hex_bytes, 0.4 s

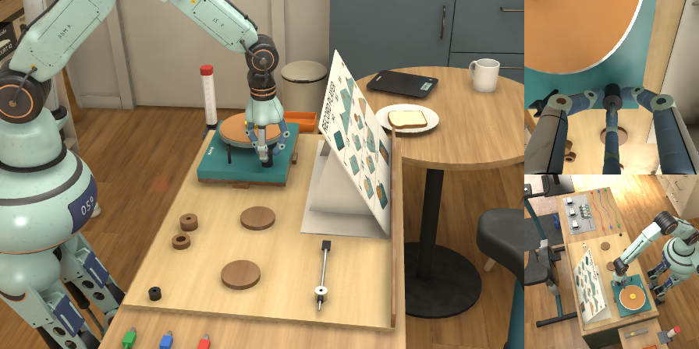R -26 779 1358, 0 100 0, 77 0 -64, 27, tips 0 -20 146, 19 11 147, -20 12 146. Base. Camera 869, -2 53 85, 100 5 0

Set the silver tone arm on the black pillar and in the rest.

6B49015FE8227F67BCC3B8007E0801800800800800800800800800800
